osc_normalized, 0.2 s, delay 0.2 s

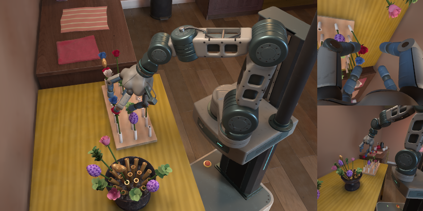R 443 -139 1086, 38 -33 -86, 54 -68 50, 62, tips 0 -41 157, 40 0 157, 0 40 158, -40 0 157. Base. Camera 771 571 1847, -39 -58 -71, -83 56 0

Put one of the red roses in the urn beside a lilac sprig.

[-0.004, -0.055, -0.098, 0.015, 0.006, -0.041, 0.23, 0.000, 0.000, 0.000, 0.000, 0.000, 0.000, 0.000, 0.000, 0.000, 0.000, 0.000, 0.000, 0.000, 0.000, 0.000]
